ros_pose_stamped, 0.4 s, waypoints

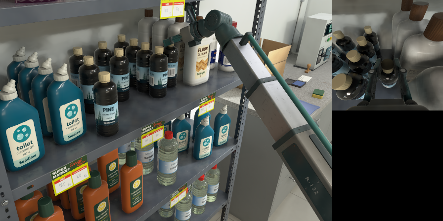R 865 -203 1453, 89 3 -46, 3 -100 0, 29. Base. Camera 107 663 1756, 59 -66 -46, -74 -67 3
pose: {position: {x: 0.8647, y: -0.2033, z: 1.4534}, orientation: {x: -0.854, y: -0.013, z: -0.521, w: 0.009}}
gripper: {position: 0.0291}
base: {forward: 0.0000, left: 0.0000, turn_left: 0.000}

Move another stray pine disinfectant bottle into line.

pose: {position: {x: 0.7947, y: -0.1648, z: 1.4697}, orientation: {x: -0.840, y: 0.132, z: -0.507, w: -0.142}}
gripper: {position: 0.0000}
